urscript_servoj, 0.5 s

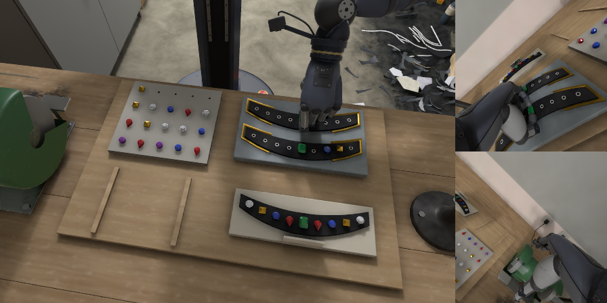R joints 121 65 -74 112 -89 100 -133, 451 -292 343, 0 0 -100, 100 0 0, 96, tips 15 -12 123, 21 106 124, 4 106 125, -13 107 122, -28 104 102. L joints 80 63 -91 132 43 -68 69, 476 193 33, 6 -1 -100, -98 16 -6, 8, tips 18 -31 107, 18 -62 108, 6 -45 63, -10 -43 56, -22 -42 51. Torso joints 574. Camera 863 32 585, -50 0 -87, 0 100 0
servoj([2.1040, 1.1342, -1.2933, 1.9566, -1.5489, 1.7512, -2.3236]) # right
rq_move(0) # right
set_thumb([0.015, -0.012, 0.123]) # right
set_index([0.021, 0.106, 0.124]) # right
set_middle([0.004, 0.106, 0.125]) # right
set_ring([-0.013, 0.107, 0.122]) # right
set_little([-0.028, 0.104, 0.102]) # right
servoj([1.4043, 1.0959, -1.5865, 2.2986, 0.7544, -1.1784, 1.2030]) # left
rq_move(234) # left
set_thumb([0.018, -0.031, 0.107]) # left
set_index([0.018, -0.062, 0.108]) # left
set_middle([0.006, -0.045, 0.063]) # left
set_ring([-0.010, -0.043, 0.056]) # left
set_little([-0.022, -0.042, 0.051]) # left
set_torso([0.574])

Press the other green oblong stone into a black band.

servoj([2.1002, 1.1283, -1.2967, 1.9482, -1.5530, 1.7484, -2.3268]) # right
servoj([1.3687, 1.0864, -1.6004, 2.2785, 0.7119, -1.1564, 1.2135]) # left
rq_move(255) # left
set_thumb([0.019, -0.045, 0.100]) # left
set_index([0.020, -0.049, 0.101]) # left
set_middle([0.006, -0.044, 0.063]) # left
set_little([-0.021, -0.041, 0.052]) # left
